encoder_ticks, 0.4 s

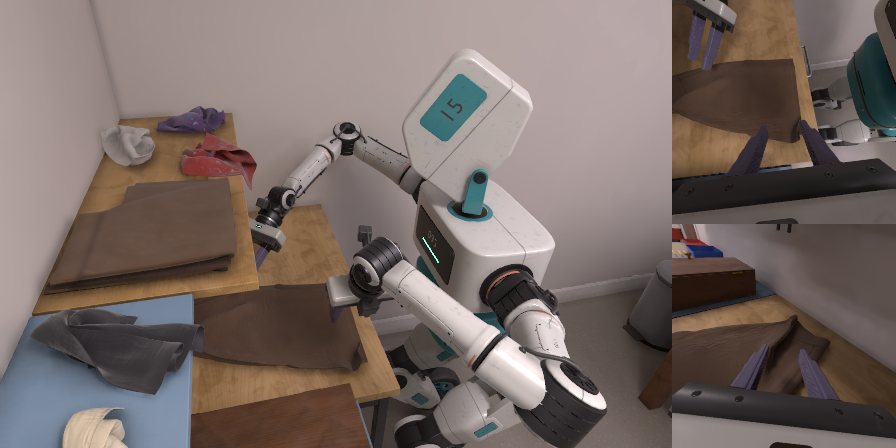R joints 114 48 -124 100 -64 14 -14, 621 -110 844, 58 63 -51, 74 -67 1, 55. L joints 129 57 -103 115 -49 76 -30, 372 134 928, 2 -46 -89, -100 -5 0, 60. Torso joints 158. Base. Camera 547 756 1575, -18 -81 -55, -98 20 3
3349,2598,634,3182,1318,2204,1891,55,3519,2698,881,3355,1493,2913,1710,60,158,0,0,2048

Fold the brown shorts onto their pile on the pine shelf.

3230,2654,812,3120,1445,2428,1620,65,3453,2627,833,3348,1446,2783,1708,67,157,0,0,2048
